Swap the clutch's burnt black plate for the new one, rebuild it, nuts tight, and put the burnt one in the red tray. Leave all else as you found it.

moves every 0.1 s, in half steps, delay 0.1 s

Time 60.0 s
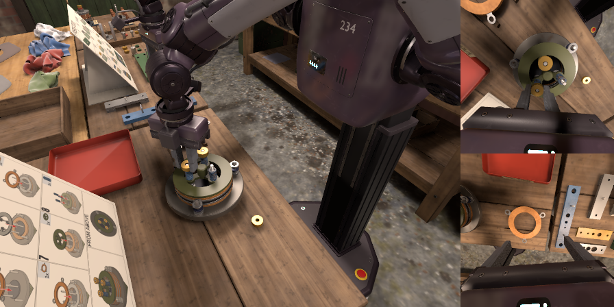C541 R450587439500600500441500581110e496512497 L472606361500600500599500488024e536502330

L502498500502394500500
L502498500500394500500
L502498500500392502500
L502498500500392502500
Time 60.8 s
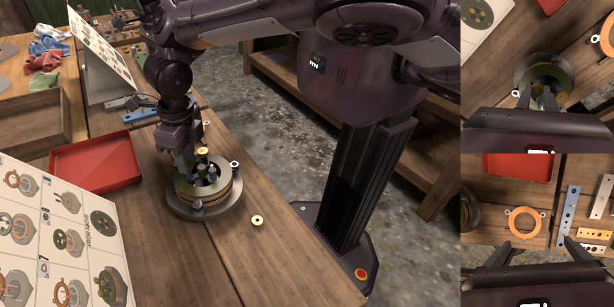C541 R450587439500600500441500581110e496512497 L472606361500600500504500600024e532515320

L502498500500394500500e494508501
L502498498500394500500e497498507
L502498498500392500500e499500504
L502498498500392500500e499500504
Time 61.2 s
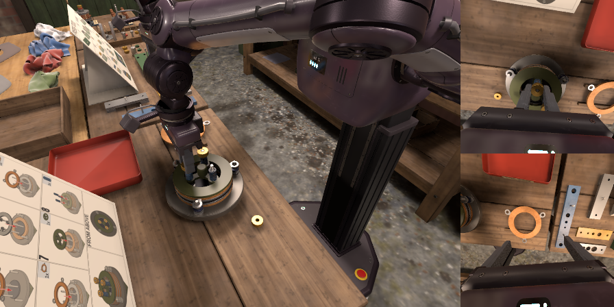C541 R451587439500600500441500581110e496512497 L472606361500600500437500577024e531516319

L502498498500394500500e497502505
L502498498500394500500e497498507
L502498498500394500500e497500505
L502498498500394500500e497502505
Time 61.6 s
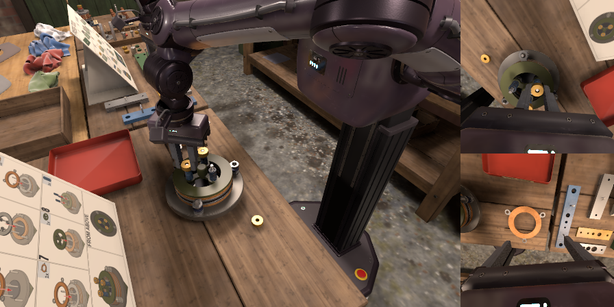C541 R451587439500600500441500581110e496512497 L472606361500600500400500496024e531516319

L504498497500392500500e497498507
L504498497500392500500e497502505
L504498497500394500500e497500507
L504498497500394500500e497500505
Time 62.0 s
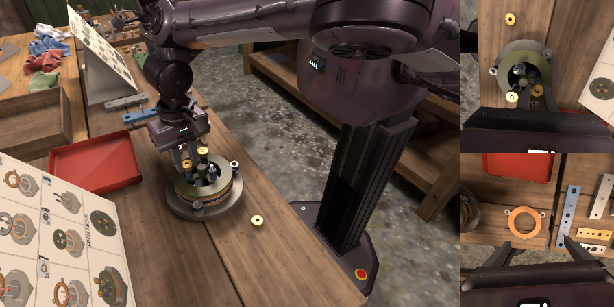C541 R450587439500600500441500581110e496512497 L472606361500600500428500430024e532516319

L504498497500394500500e497500505
L504498497500392500500
L504498499500400500500e496504503
L504498499500440500500
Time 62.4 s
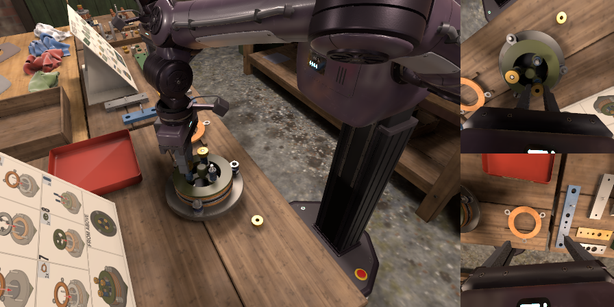C541 R450587439500600500441500581110e496512497 L472606361500600500506500400024e531516319

L504498499500480500500
hold
hold
L504498499500506500514
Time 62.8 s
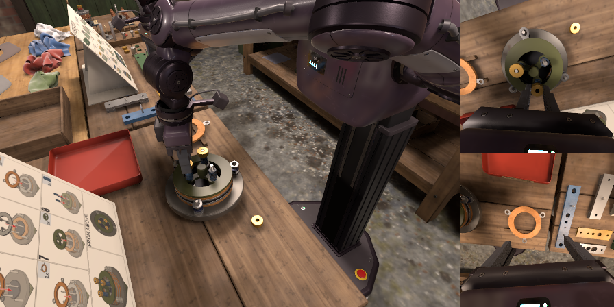C541 R450587439500600500441500581110e496512497 L472606361500600500509500400024e531516319

L504498499500516500510
L504498499500552500500e503484514
L504498499500588500500
L504498499500604500500
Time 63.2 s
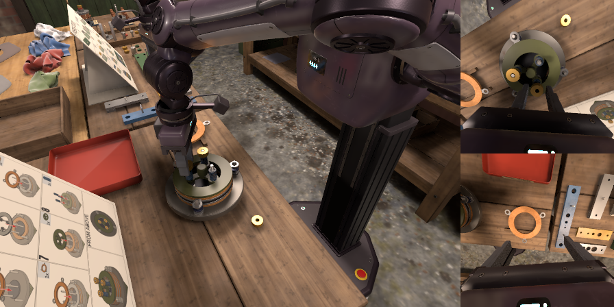C541 R451587439500600500441500581110e496512497 L472606361500600500461500408034e532513321

L504498499500606500500e504476522
L502498498500606500500
L502498500500606500500e507474525
L504498499500608500500
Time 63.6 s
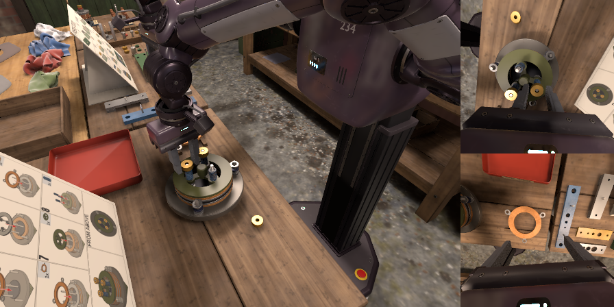C541 R450587439500600500441500581110e496512497 L472606361500600500410500456034e534507325

L504498499500608500500
L504500499500606502500e507476527
L504500499500606502500
L502498498500606500500e501492516
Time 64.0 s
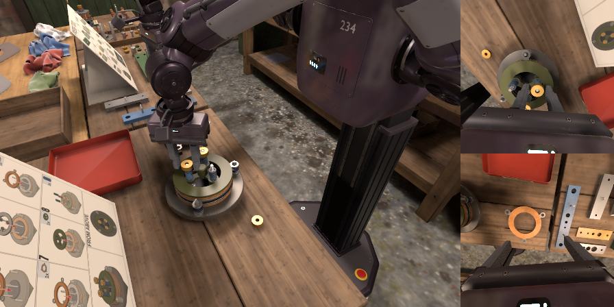C541 R451587439500600500441500581110e496512497 L472606361500600500411500546034e536501330

L502498500500606500500e497502505
L502498500500606500500e496504501
L504498499500606500500e499502504
L504500499500608500500e499500504
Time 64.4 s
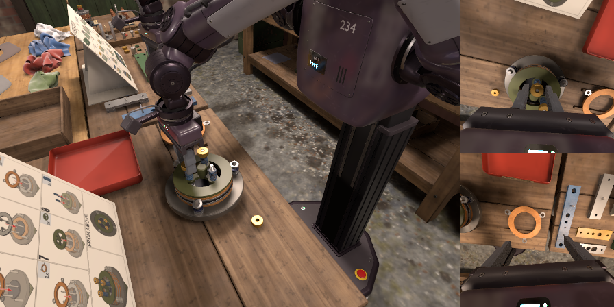C541 R450587439500600500441500581110e496512497 L472606361500600500464500593034e536501331

L504498499500608500500e496502503
L502498500500606500500e496506499
L502500500500606502500e496506499
L502498498500606500500e498502502
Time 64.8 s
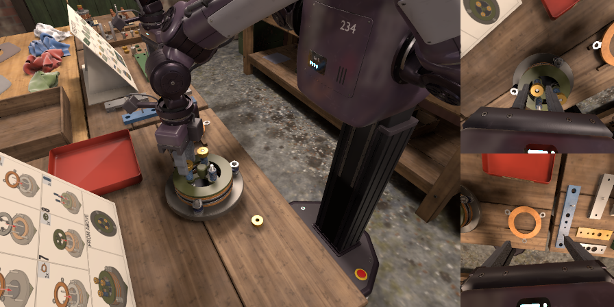C541 R450587439500600500441500581110e496512497 L472606361500600500553500585034e536501331

L504498497500606500500e497500507
L504498499500608500500e496502503
L504498499500608500500e496504503
L502498500500606500500e497502505
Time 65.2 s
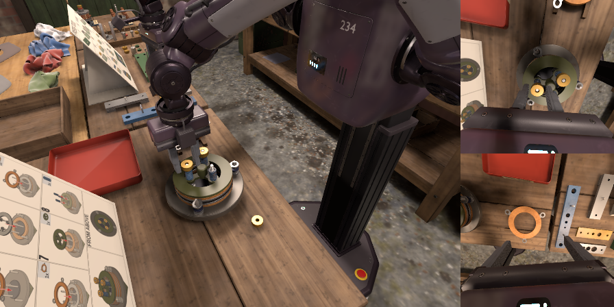C541 R451587439500600500441500581110e496512497 L472606361500600500596500528034e537501331

L502500500500606500500e496502503
L502500500500606500500e496504503
L504498499500606500500
L504498499500608500500
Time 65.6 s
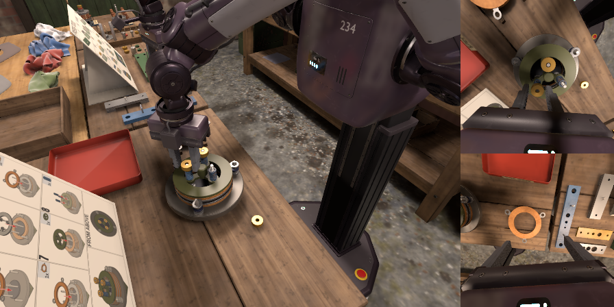C541 R450587439500600500441500581110e496512497 L472606361500600500580500440034e537500333

L504498499500600500466
L502498500500556500500
L502498498500506500500
L504500497500452500500
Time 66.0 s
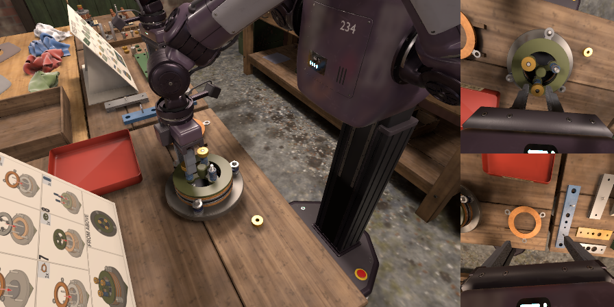C541 R451587439500600500441500581110e496512497 L472606361500600500556500417034e538497337

L504500499500410500500
L502498500500396500500
L502498500500394500500
L502498500500394502500
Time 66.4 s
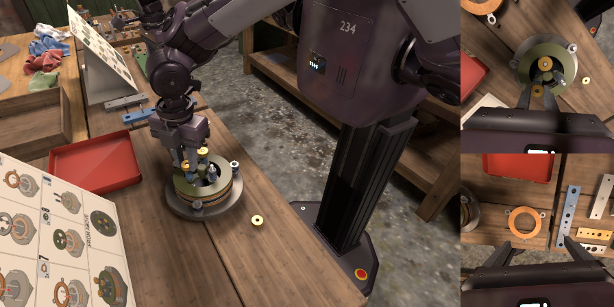C541 R451587439500600500441500581110e496512497 L472606361500600500599500487024e536502330

L502498500500392502500
L502498500502392500500
L502498500502394500500
L504498499500394500500
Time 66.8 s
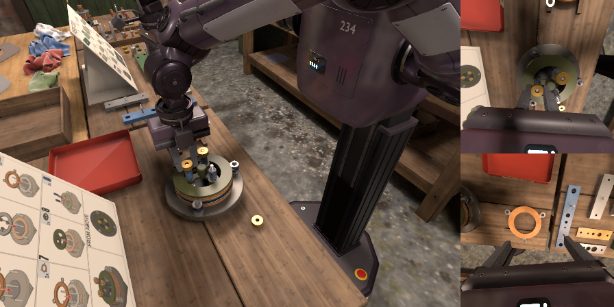C541 R451587439500600500441500581110e496512497 L472606361500600500576500565024e534508324

L504498499500394500500
L504498499500394500500
L504498499500392500500
L504498499500394502500e490524490
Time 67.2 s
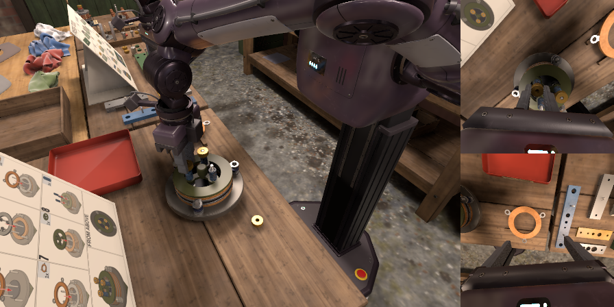C541 R450587439500600500441500581110e496512497 L472606361500600500514500599024e532514320

L504498499500394500500e496506501
L504498499500392500500
L504498499500392500500e496504503
L504498499500394500500e497500505
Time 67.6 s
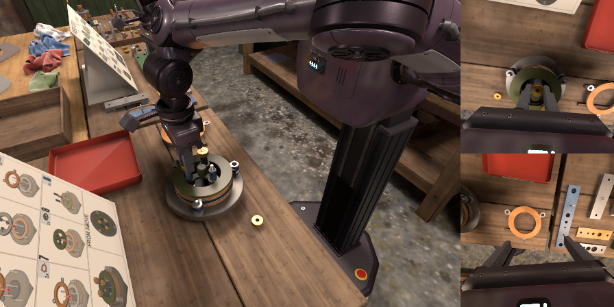C541 R450587439500600500441500581110e496512497 L472606361500600500429500570024e531516319

L504498499500394500500e497500505
L502498500500394500500e497500505
L502498500500392500500e497502505
L502498500500392500500e499500504
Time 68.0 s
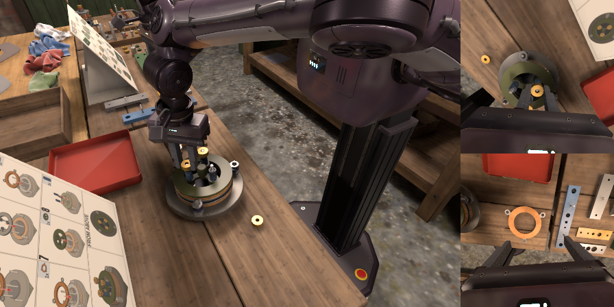C541 R451587439500600500441500581110e496512497 L472606361500600500400500495024e531516319

L502498500500394500500e497502505
L502498500500394500500e498502502
L502498500500392500500e499500504
L502498500500392500500e498502502
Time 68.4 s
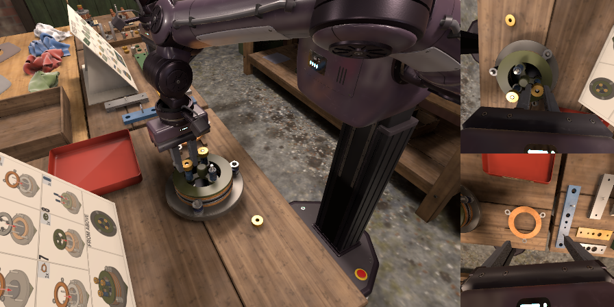C541 R451587439500600500441500581110e496512497 L472606361500600500436500423024e531515319

L502498500500394500500e498500502
L502498500500394500500e496506501
L502498500500400500500
L502498500500438500500
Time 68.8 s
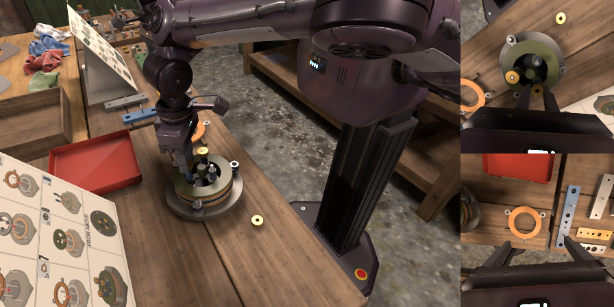C541 R451587439500600500441500581110e496512497 L472605361500600500500500400024e531517319

L502498500500480500500
hold
hold
L502498500500504500514
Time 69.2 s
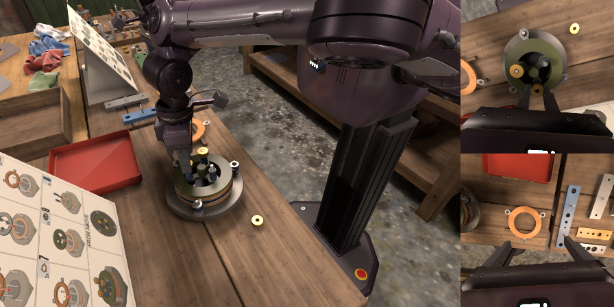C541 R451587439500600500441500581110e496512497 L472605361500600500509500400024e531518318

L502498500500516500510
L502498500500552500500e502486510
L502498500500588500500
L502498500500606500500
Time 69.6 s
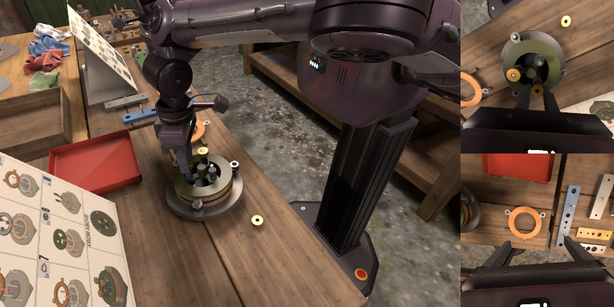C541 R451587439500600500441500581110e496512497 L472605361500600500472500404034e531515320

L504498497500608500500e508474519
L504498497500606502500
L506498499500606500500
L506498499500608500500e505472526
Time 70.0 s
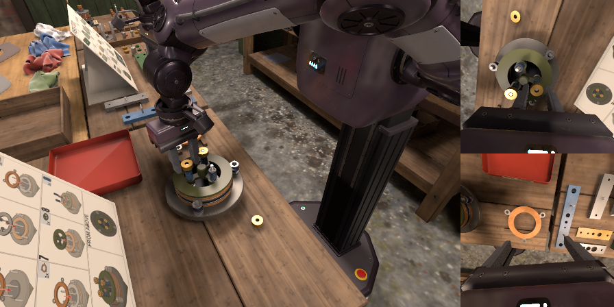C541 R451587439500600500441500581110e496512497 L472605361500600500410500456034e533509323

L502498500500608500500
L502498500500606500500
L504500499500606500500e507478527
L504498497500606502500
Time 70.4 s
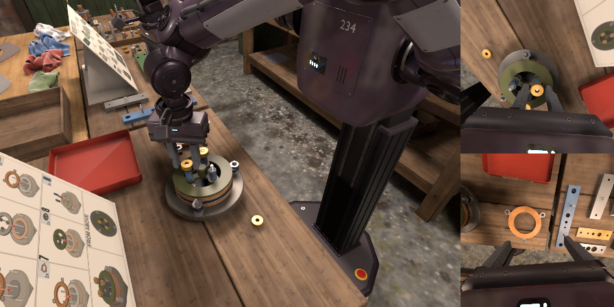C541 R450587439500600500441500581110e496512497 L472605361500600500407500537034e535503329

L504498497500606502500
L504498499500606500500e501494514
L502500500500606500500e496506503
L502500500500606500500e496506499
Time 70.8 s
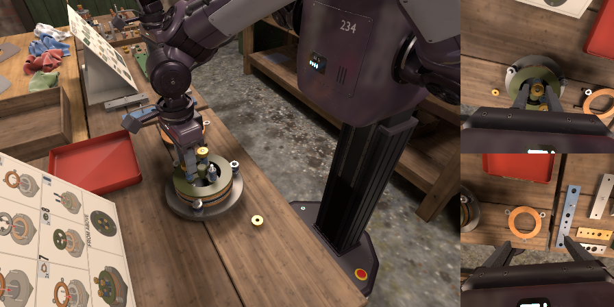C541 R451587439500600500441500581110e496512497 L472606361500600500474500596034e537501331

L502498498500606500500e496504499
L502498500500608500500e496504501
L504498499500608500500e499502504
L504498499500606500500e499500504
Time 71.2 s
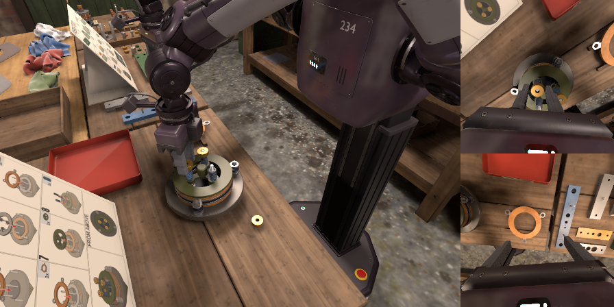C541 R451587439500600500441500581110e496512497 L472605361500600500554500584034e537501331

L502498500500606500500e496502503
L502500500500608500500e496502503
L504500499500606500500e496504499
L504498499500606500500e498504500
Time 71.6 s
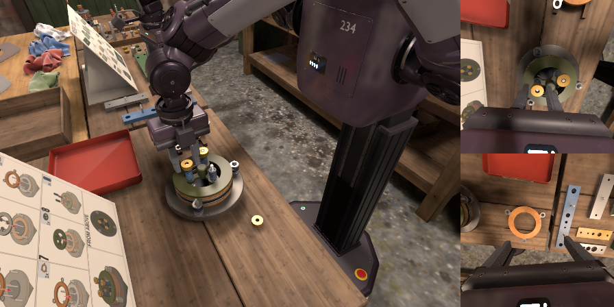C541 R450587439500600500441500581110e496512497 L472605361500600500596500528034e537501331

L502498500502608500500e499502504
L502498500500606500500e497502505
L504498497500606500500
L504500499500608500500
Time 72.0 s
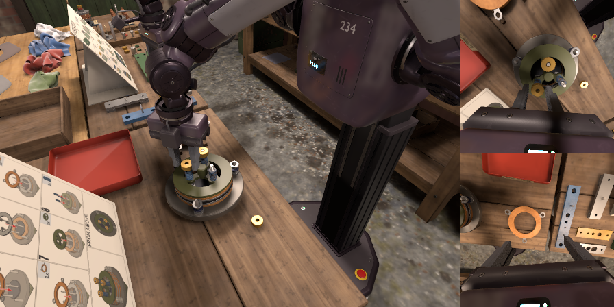C541 R450587439500600500441500581110e496512497 L472605361500600500585500448034e537500333

L504498499500598500466
L504498499500556500500
L502498498500506500500
L502500498500452500500
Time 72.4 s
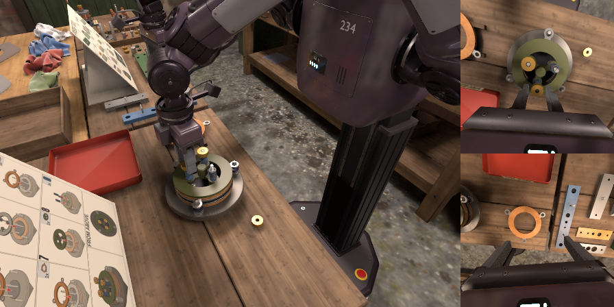C541 R451587439500600500441500581110e496512497 L472605361500600500560500420025e538497336

L502500500500410500500
L502500500500394500500
L502500500500392502500
L502500500500394502500
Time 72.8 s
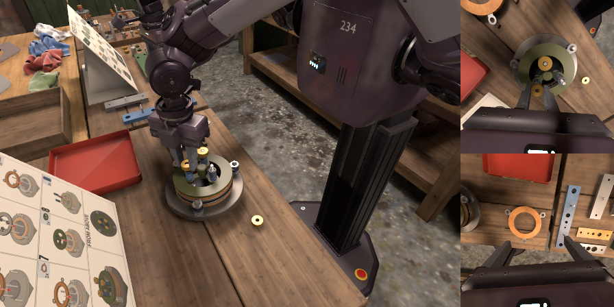C541 R451587439500600500441500581110e496512497 L472605361500600500599500488024e536502330

L502500500500394500500
L502500500500392500500
L502500500500392502500
L502500500500394502500
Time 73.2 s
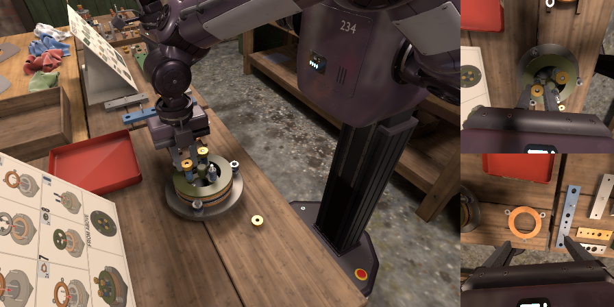C541 R450587439500600500441500581110e496512497 L472605361500600500576500565024e534508324

L502500500500394500500
L502500500500394500500
L502500500500394502500
L502500500500392500500
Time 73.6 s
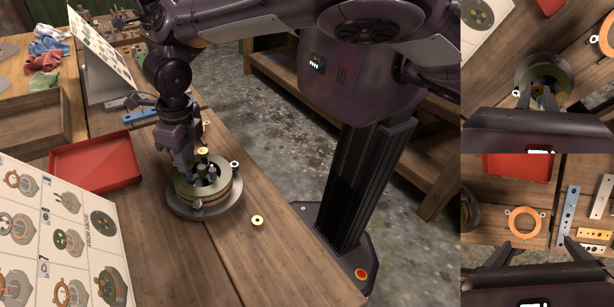C541 R451587439500600500441500581110e496512497 L472605361500600500504500600024e532514320

L504500499500392500500e496510499
L504500499500394500500e499498504
L502500500500394500500e497500505
L502500500500392500500e497500505
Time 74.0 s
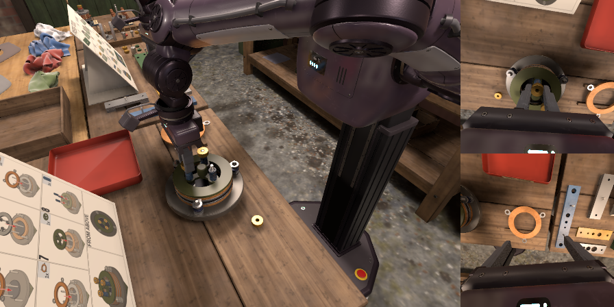C541 R451587439500600500441500581110e496512497 L472605361500600500429500571024e532515319

L502500500500392500500e496504503
L502500500500394500500e498502502
L502498500500394500500e498502502
L502498500500394500500e497502505
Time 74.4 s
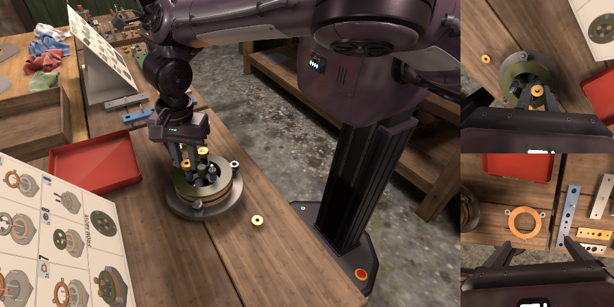C541 R451587439500600500441500581110e496512497 L472605361500600500400500496024e532515319

L502498500500392500500e499498504
L502496500500392500500e496502503
L502496500500394500500e499500504
L502496500500394500500e499500504
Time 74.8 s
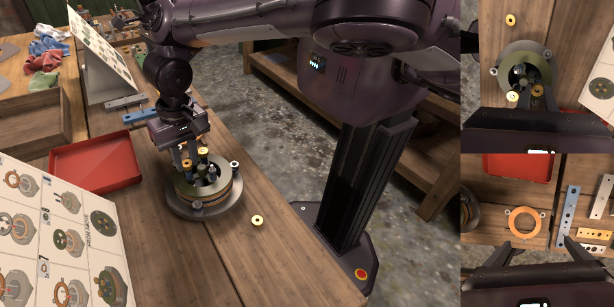C541 R451587439500600500441500581110e496512497 L472605361500600500428500431024e532515319

L502494500500394500500e499500504
L504496497500392500500e496504501
L504496497500400500500e498500502
L504498499500438500500
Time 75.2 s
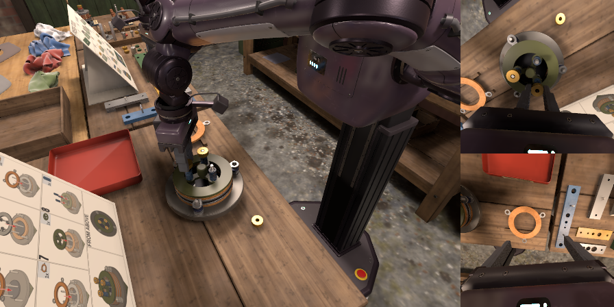C541 R450587439500600500441500581110e496512497 L472604361500600500505500400024e532515319

hold
hold
hold
L504486499
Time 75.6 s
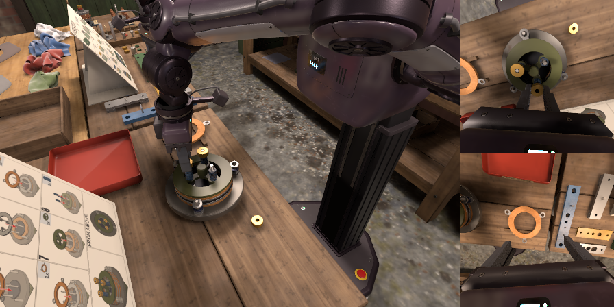C541 R450587439500600500441500581110e496512497 L472604361500600500509500400024e532515319

L504474497
L507468495500508500500
L516470487500520500500
L531480471500542500500e528476478
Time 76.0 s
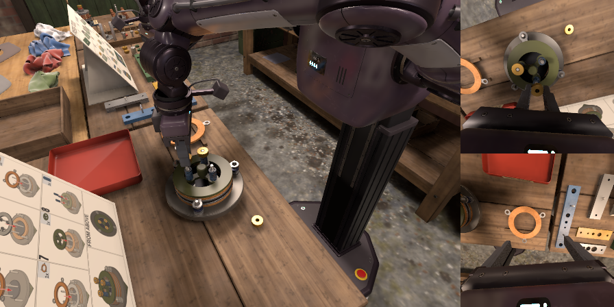C541 R450587439500600500441500581110e496512497 L473598360500600500501500400024e534512319

L544492457500566500500e540474466
L554498444502586500500e549474458
L561498437502598500500e558474454
L565498436500602500500e561476457
